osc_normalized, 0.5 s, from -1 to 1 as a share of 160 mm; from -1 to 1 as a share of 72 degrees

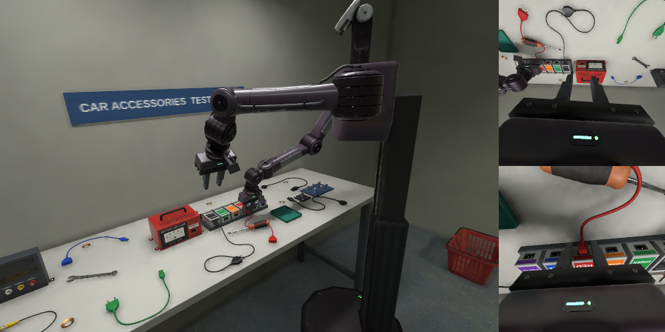R 526 22 41, 23 -18 -96, 63 78 0, 34. L 520 410 341, 35 -34 -87, 69 72 0, 34. Base. Camera 212 1063 610, 26 -92 -29, -97 -26 -5

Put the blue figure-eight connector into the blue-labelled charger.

[-0.030, 0.026, 0.161, 0.000, 0.000, 0.000, 0.38, -0.014, -0.055, -0.190, 0.057, 0.044, -0.183, 0.16, 0.000, 0.000, 0.000]
